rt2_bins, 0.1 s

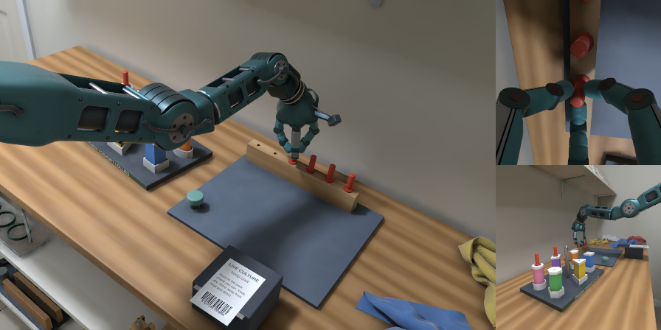R 732 -115 97, 13 -6 -99, -86 49 -14, 13, tips 0 -15 152, 13 8 153, -12 7 153. Base. Camera -79 -485 711, 68 41 -61, 58 -81 10

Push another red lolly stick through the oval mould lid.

0 128 128 128 128 128 128 255 128 128 128 128 128 128 128 128 128 128 128 128
